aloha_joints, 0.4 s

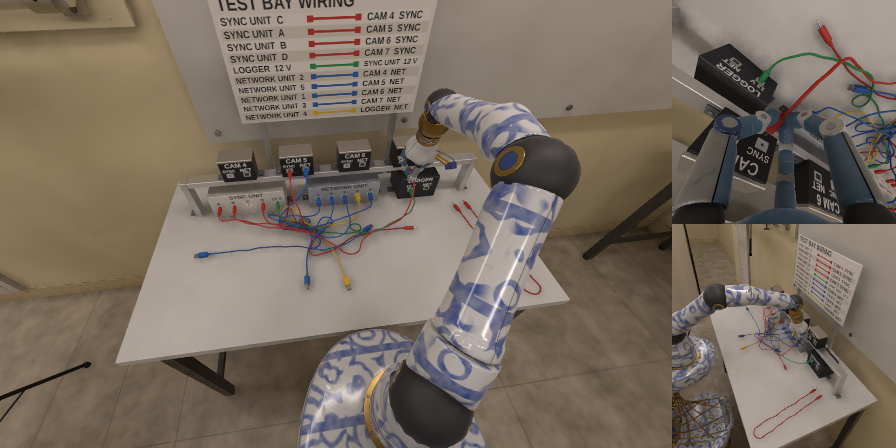R joints 43 44 41 74 -29 57 -102, 642 -180 978, 25 0 -97, -18 98 -5, 5, tips 0 -15 146, 7 6 144, -5 6 144. Torso joints 504. Base. Head -8 50. Camera 16 140 1524, 64 -9 -77, -14 -99 0
[0.752, 0.762, 0.720, 1.298, -0.499, 1.003, -1.780, 0.04, 0.000, -0.015, 0.146, 0.007, 0.006, 0.144, -0.005, 0.006, 0.144, 0.504, 0.000, 0.000, 0.000, -0.140, 0.872]

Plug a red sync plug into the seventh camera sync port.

[0.662, 0.804, 0.682, 1.178, -0.504, 1.094, -1.696, 0.00, 0.000, -0.001, 0.139, -0.006, -0.003, 0.135, 0.007, -0.004, 0.135, 0.504, 0.000, 0.000, 0.000, -0.140, 0.872]
